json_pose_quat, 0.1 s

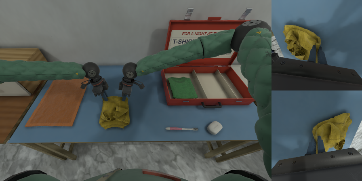R 581 77 68, -18 24 -95, -98 -5 17, 7. L 582 188 69, -17 -23 -96, 99 -4 -17, 7. Base. Head 0 50. Camera 141 1 681, 64 0 -77, 0 -100 0
{"right": {"position": [0.581, 0.077, 0.068], "rotation": [0.025, -0.708, 0.690, 0.148], "gripper": 0.007}, "left": {"position": [0.582, 0.188, 0.069], "rotation": [0.023, 0.707, 0.692, -0.144], "gripper": 0.007}, "base": [0.000, 0.000, 0.000], "head": [-0.001, 0.871]}

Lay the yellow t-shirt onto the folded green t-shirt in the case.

{"right": {"position": [0.578, 0.079, 0.083], "rotation": [0.029, -0.709, 0.690, 0.145], "gripper": 0.004}, "left": {"position": [0.579, 0.190, 0.082], "rotation": [0.028, 0.708, 0.691, -0.142], "gripper": 0.004}}
